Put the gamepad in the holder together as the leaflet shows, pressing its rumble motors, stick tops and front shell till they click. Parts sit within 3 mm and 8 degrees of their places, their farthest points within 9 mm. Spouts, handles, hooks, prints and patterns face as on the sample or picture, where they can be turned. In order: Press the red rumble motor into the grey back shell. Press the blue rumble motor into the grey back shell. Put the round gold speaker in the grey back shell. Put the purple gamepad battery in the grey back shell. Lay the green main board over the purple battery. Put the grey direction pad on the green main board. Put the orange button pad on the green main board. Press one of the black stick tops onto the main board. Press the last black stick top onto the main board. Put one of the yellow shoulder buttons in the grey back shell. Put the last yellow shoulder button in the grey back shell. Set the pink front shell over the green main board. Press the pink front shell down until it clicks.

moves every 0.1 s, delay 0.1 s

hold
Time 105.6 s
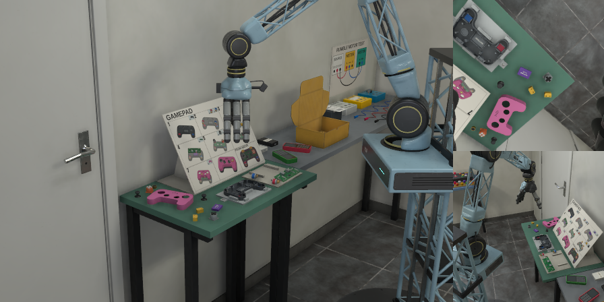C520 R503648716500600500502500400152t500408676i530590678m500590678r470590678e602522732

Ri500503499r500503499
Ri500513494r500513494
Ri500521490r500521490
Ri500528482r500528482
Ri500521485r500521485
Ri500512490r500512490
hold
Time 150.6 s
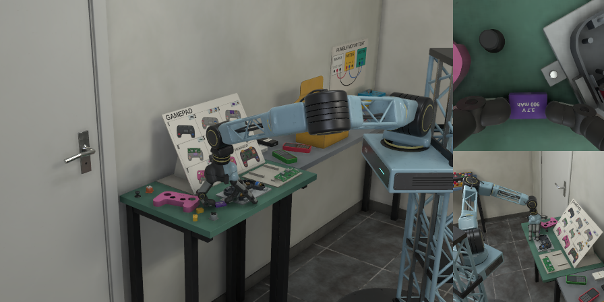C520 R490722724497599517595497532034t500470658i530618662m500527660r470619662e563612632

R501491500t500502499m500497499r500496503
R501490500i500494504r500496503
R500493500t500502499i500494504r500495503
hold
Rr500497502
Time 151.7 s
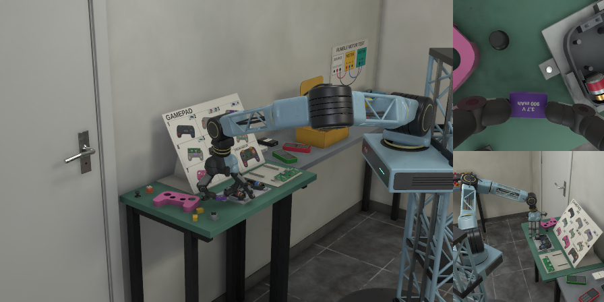C520 R490713724497599517593497536033t500470658i530608669m500527660r470609669e566606631

R509493507500468500500e504474507
R509497507500469500500e501476510
R508499508500470500500e499477513
R508500508500469500500e497478515
R508499508499469500500e496479515
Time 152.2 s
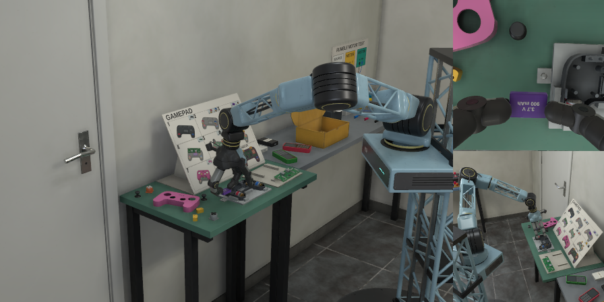C520 R495710727487599511556498583033t500470658i530608669m500527660r470609669e567590638

R508499508499470500500e494480518
R508500509500470500500e493482519
R508500509500469500500e492483520
R508500508499468500500e491485521
R508500509499468500500e490488521
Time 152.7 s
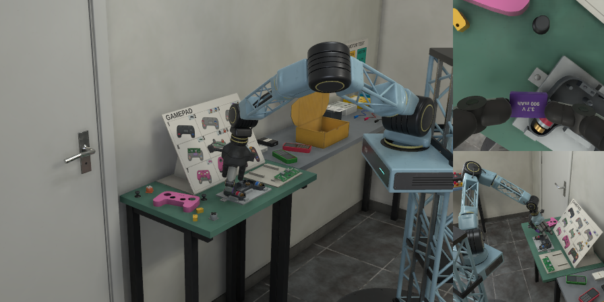C520 R499709731483598503506498600033t500470658i530608669m500527660r470609669e564582646

R507499510499467500500e489489523
R507500510499465500500e488490524
R507500510499464499500e488492524
R507499511500463499500e488493523
R507500511500462500500e488494523
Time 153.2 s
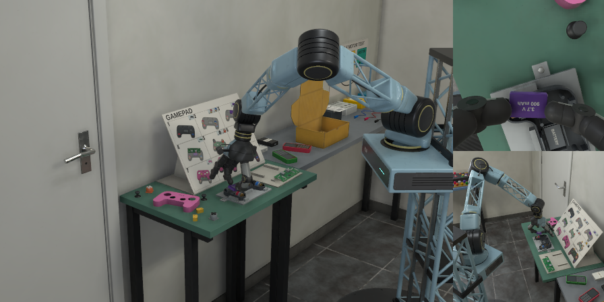C520 R503710736485598491444499583033t500470658i530608669m500527660r470609669e558576658

R507500512499460500500e488496524
R507500513499458499500e489497523
R507500513500456499500e490497522
R507499514500455499500e490498521
R506499515500454499500e491499518
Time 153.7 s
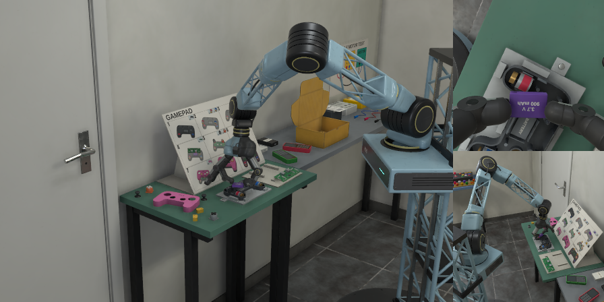C520 R507710742496598483402500519033t500470658i530608669m500527660r470609669e552574671

R505500515500453499500e493499515
R504501515500454499500e494500513
R503503515500457499500e495500511
R502508512501468500500e495502508
R501514507501481500500e494506505
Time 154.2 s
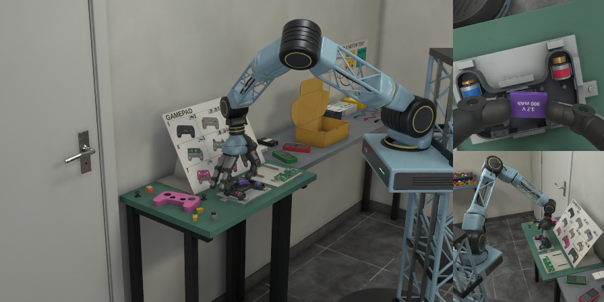C520 R510710751512598487423501437033t500470658i530608669m500527660r470609669e549573680

R501513503500491500500e495507502
hold
hold
hold
R500502500501501500500
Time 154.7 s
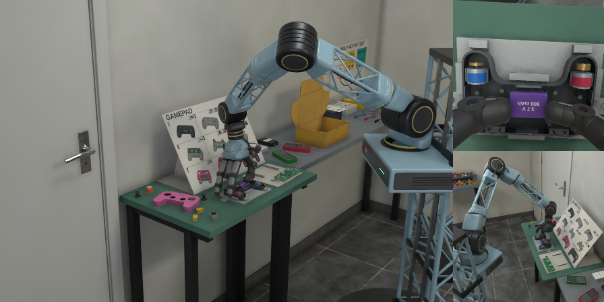C520 R511714753514598489436501424033t500470658i530608669m500527660r470609669e547575681

R500503500
R500504500
R500505500
R500506500
R500504500
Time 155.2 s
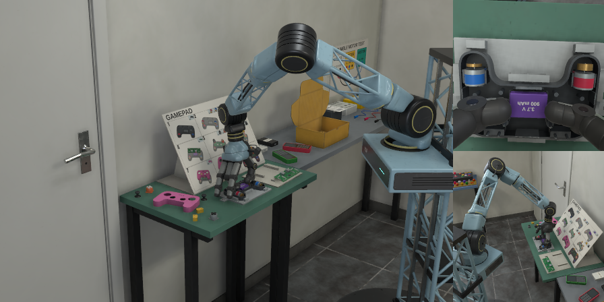C520 R511716753514599490435502424033t500470658i530608669m500527660r470609669e546577681

R500502500
hold
hold
hold
R500501500t500501500m500499500
Rt500499500m500501500
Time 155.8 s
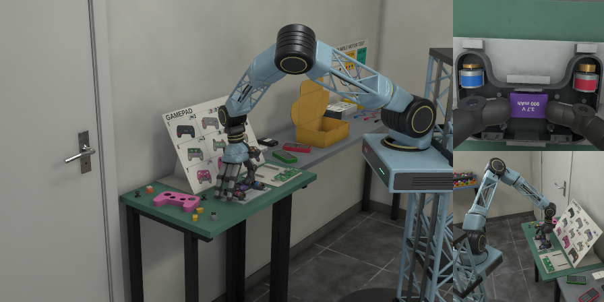C520 R510718753514599490435502424033t500470658i530608669m500527660r470609669e545577681

R500499500
R500495500t500498500m500502500
R500490500t500498500i500502499m500503500r500502499
R500486500t500497500i500509494m500503500r500509494
R500485500t500498500i500512491r500512491e506493497
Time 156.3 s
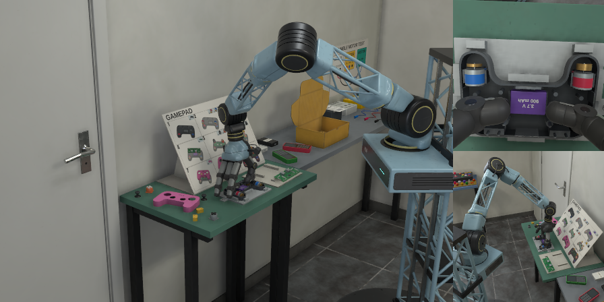C520 R510714753514599490435502424037t500469658i530611668m500529660r470611668e547574681

R500491500500499500500i500512491r500512491
Ri500508493r500508493
R500500501i500505496r500505496
hold
R501498501500501500500t500503500i500502498m500498500r500503497
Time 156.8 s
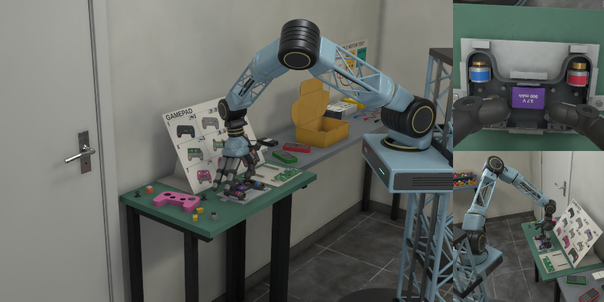C520 R510712753514599490436502424040t500467658i530624658m500530660r470622659e548574681

R504489504500504501500t500506500m500495500
R510481508500508502500m500491500
R522484518499518503500m500495500e507484509
R533493528499529505500t500503500m500495500e503486516
R540498535500535507500m500496500e503485522
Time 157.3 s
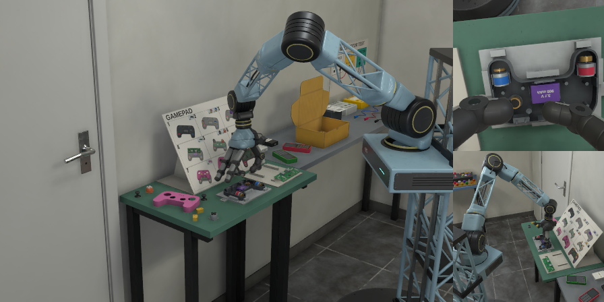C520 R519706760505599487417497444027t500473658i530624657m500523660r470621660e551567685

R545499537502538507500t500503500m500497500e503485523
R546500537503539507500t500503500e503487522
R545500537504539506500t500500499m500498499e501491520
R545500536505539506500t500503498i500497503m500493497r500502498e500494516
R544500535506539505500t500502500i500500501m500500501r500504496e499497513
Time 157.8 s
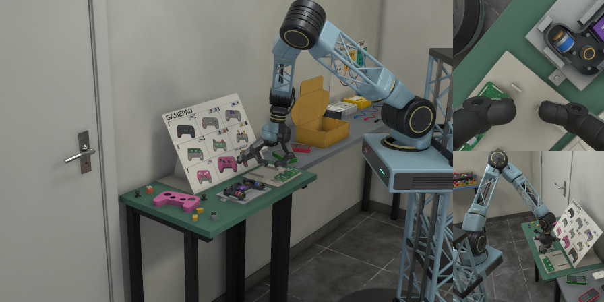C520 R543705781484599496402485515020t500475657i530624657m500519659r470621661e552560697

R540501532506535503500t500502499i500499501m500497499r500503497e497502510
R533501528506529502500t500501501i500501499m500503502r500505496e495505507
R523506520505521501500e491509505
R513510513503513500500m500503501e489512505
R504508507r500504496
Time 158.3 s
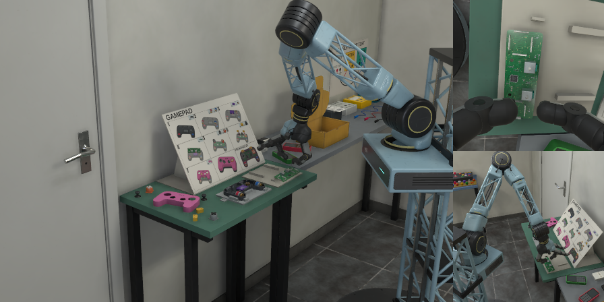C520 R559708795482598513421478558019t500477658i530624657m500519660r470622659e549563703

R500503502501501500500
hold
Rr500504496
Rr500503497
hold
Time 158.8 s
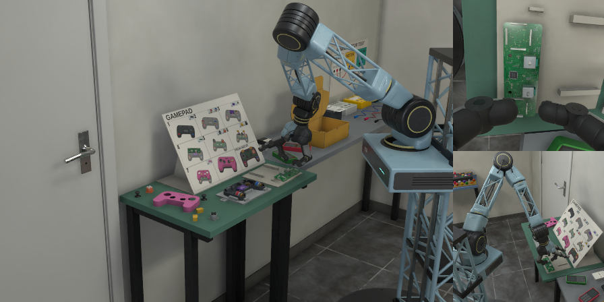C520 R559709795482597514422477558020t500477658i530624657m500520660r470621660e548564703

R500503501
R498508502
R497513503r500503497
R497515503
R498514502
R498510502r500503497
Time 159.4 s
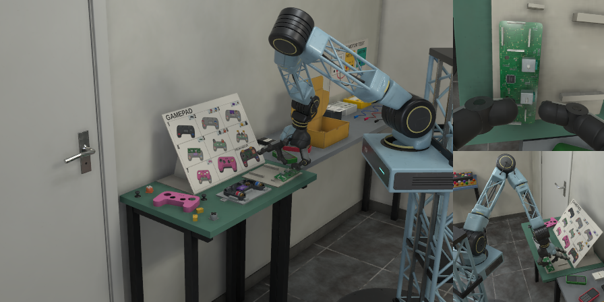C520 R558714796482597514422478558020t500477658i530624657m500520660r470620661e544569705

R499506501
Rr500503497
Rr500503497
Rr500506494
R500500500
R500501500t500504500m500496500
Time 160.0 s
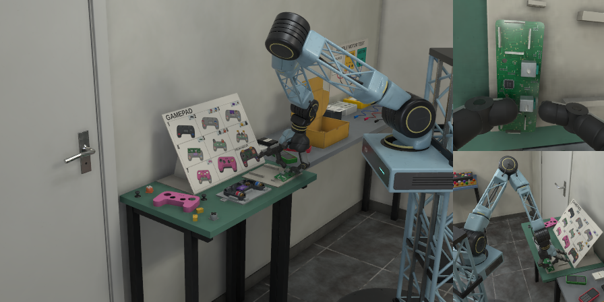C520 R558717797482597514422477558020t500477658i530624657m500520660r470618663e542571706

R500502500t500505500m500495500
Rt500505500m500495500
Rt500504500m500495500
Rt500504500m500495500
Rt500500499m500498500
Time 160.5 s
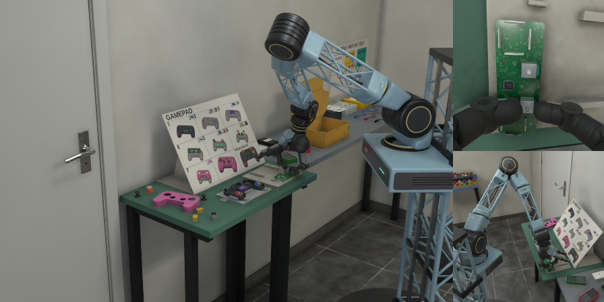C520 R558717797482597514422477558010t500482658i530624657m500515661r470619662e542572706

Rt500500498i500499501m500496497r500505495
Rt500502497i500494505m500492494r500502499
Rt500505497i500493506m500490494r500497502
Ri500492506m500491495r500494505
Rt500507497i500492506r500492506
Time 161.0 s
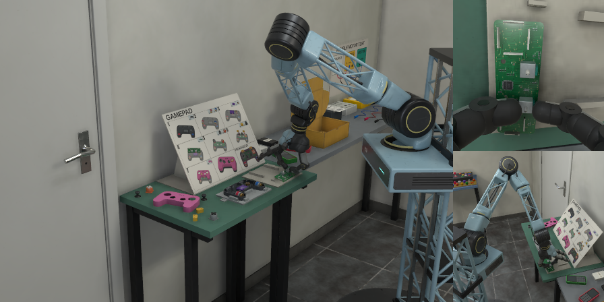C520 R558717797482597514422477558010t500481658i530618662m500514660r470616664e542572706

R500494499500501500500i500492506r500492506
R501482496500503500500i500492505m500490495r500493505e513483489
R499478492499509499500t500506497i500492505r500494504e521473487
R494486488499516499500i500492505e524469492
R489493488499520499500i500492505r500498501e519478490
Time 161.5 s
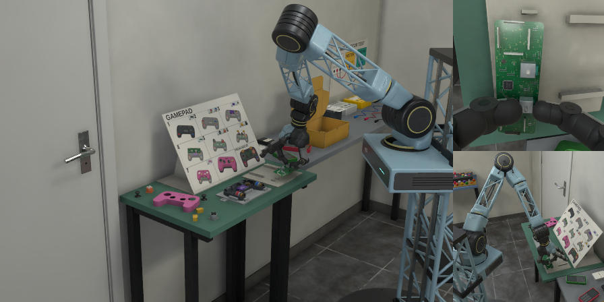C520 R557711794484598515428478566010t500481658i530608669m500514660r470607671e547565703

R488495488499522498500i500492505r500498501
R488496487499522498500i500491504r500498501
R487498488499523499500r500497501
R487500489498523500500e498511476
R486500488498523500500i500498501r500497502
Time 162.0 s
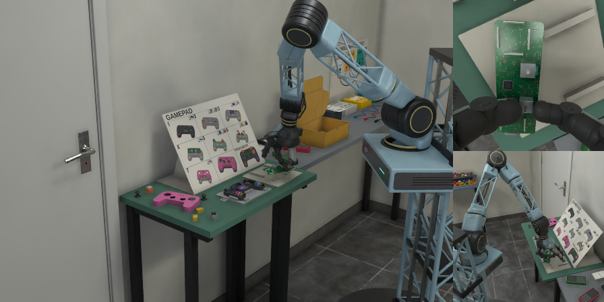C520 R551709788493598517461482590010t500481658i530596675m500514660r470603673e553560694

R486500487498523499500r500495502
R486499488498525500500e495519474
R485500488498526500500r500498501
R485500487498526500500r500496501
R485500486498527500500
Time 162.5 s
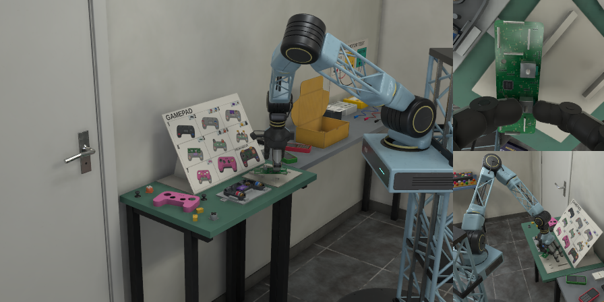C520 R542709780502599514511486598010t500481658i530594676m500514660r470598675e551571678

R484500486498529501500e496521480
R483501485498530501500e495523481
R482500485498531501500e496519485
R482500484498532502500e497517488
R482500483498534502500
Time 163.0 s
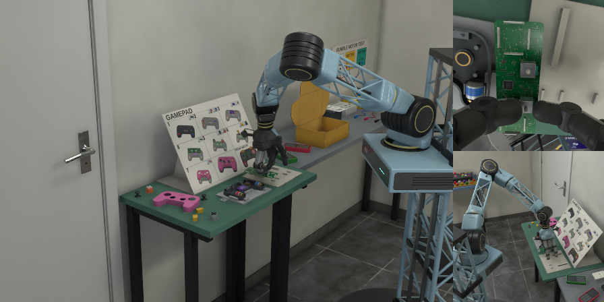C520 R533709771507599508564490576010t500481658i530594676m500514660r470594676e549582668

R480500482498535502500
R480500483498536502500e499513489
R481500483499537503500e500514488
R480500481499536503500e501512488
R480500481499536503500e502510489
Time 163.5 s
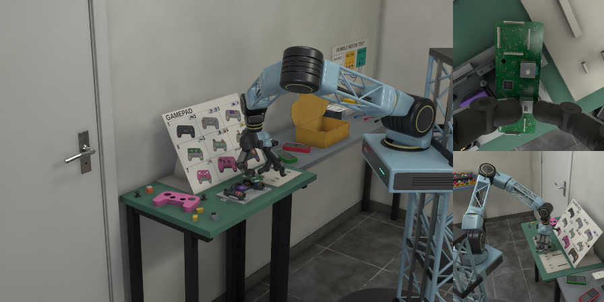C520 R522709761506600500598494518010t500481658i530594676m500514660r470594676e549590661

R481500483500536503500e504510487
R480500482500536503500e505510485
R481500481500536503500e505510486
R482502482501534503500e507509484
R485505486501527502500e504511488
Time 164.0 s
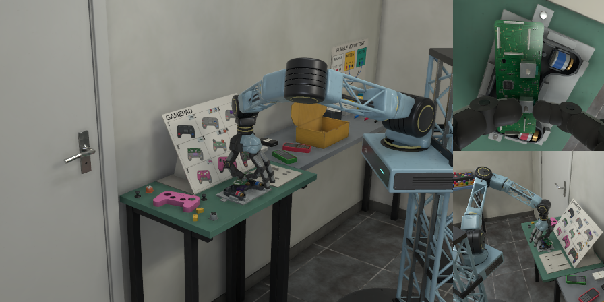C520 R511709751501600499588499452010t500481658i530594676m500514660r470594676e551596653

R490509490500520501500e501512491
R495507496500511501500
R498502499
hold
hold
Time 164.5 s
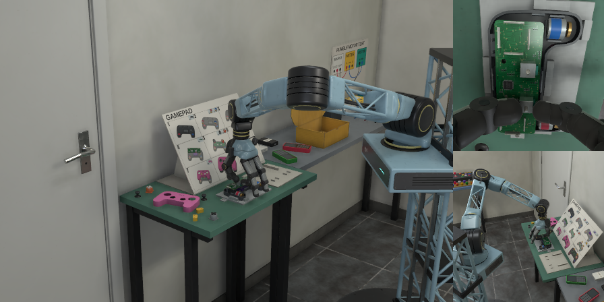C520 R508712748499600500577500436010t500481658i530594676m500514660r470594676e552599650

R501502500
R501503500
R500505500
R500506500
R500505500501500500500
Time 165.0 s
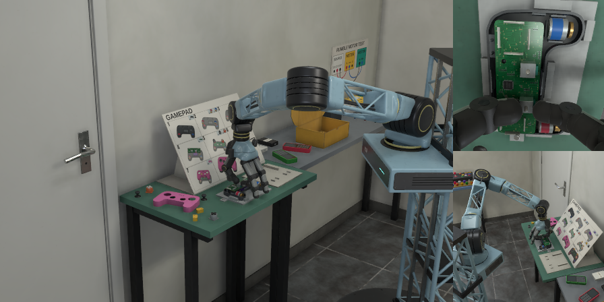C520 R508714748499600499577500437010t500481658i530594676m500514660r470594676e551600651

R500504500
hold
hold
hold
R500500500t500505498m500492496
R500501500t500502499m500497499
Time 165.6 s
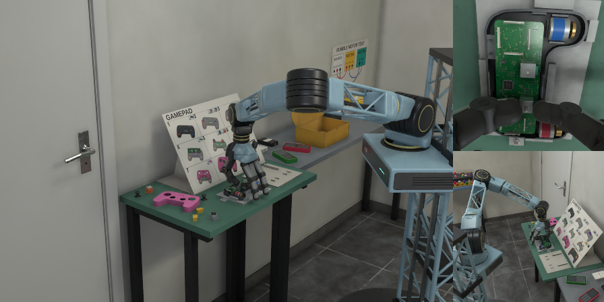C520 R508715748499600500577501437010t500481658i530594676m500514660r470594676e551601650

Rt500499500m500501500
hold
Rt500498500m500502500
Rt500498500m500502500
Rt500497500i500502499m500503500r500502499
Rt500499500i500514493m500503500r500514493
R500497500i500520489r500520489
R500487499500496500500i500520488
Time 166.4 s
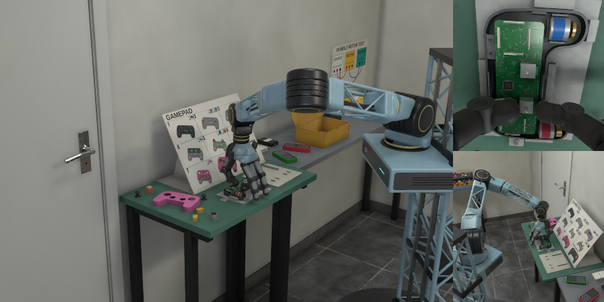C520 R508715748499600500577501437015t500479658i530597675m500517660r470597675e551601650

R498479496500490500500i500516489r500517488e508486497
R495482488500476500500i500512491e510487495
R491490481500462499500i500508493r500509493e511486494
R490495479500455499500r500505496e510487495
R490498480499454500500r500503497e509487496
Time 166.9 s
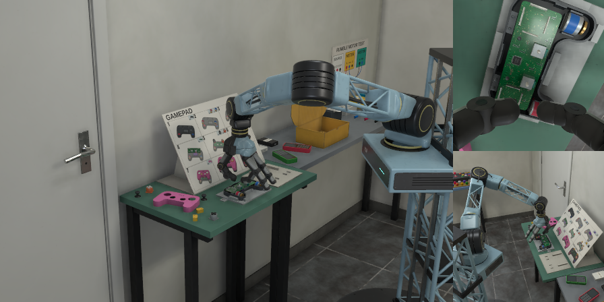C520 R506707742500600500597500476016t500479658i530623659m500519660r470622659e556593648

R491500479500454500500i500505496e509488497
R490500479500454500500i500505496r500501499e509488497
R489500478500453500500e508487499
R490500479500452500500i500503497r500501500e508487500
R490500478499452500500e508486500
